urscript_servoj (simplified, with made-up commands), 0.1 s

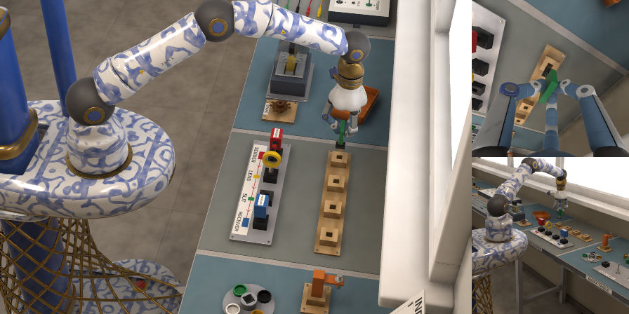R joints -27 54 -15 59 13 68 15, 632 201 119, 1 -1 -100, 100 -3 1, 4, tips 0 -14 144, 6 5 142, -5 6 142. Torso joints 528. Base. Camera 627 -1306 1404, -13 72 -68, 98 18 0
servoj([-0.4676, 0.9446, -0.2614, 1.0300, 0.2203, 1.1876, 0.2613])
rq_move(249)
set_thumb([0.000, -0.014, 0.144])
set_index([0.006, 0.005, 0.142])
set_middle([-0.005, 0.006, 0.142])
set_torso([0.528])
set_base([0.000, 0.000, 0.0000])

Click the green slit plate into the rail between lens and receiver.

servoj([-0.4740, 0.8981, -0.2838, 1.0639, 0.2382, 1.2061, 0.3538])
rq_move(213)
set_thumb([0.000, 0.012, 0.127])
set_index([-0.020, -0.012, 0.118])
set_middle([0.021, -0.012, 0.118])
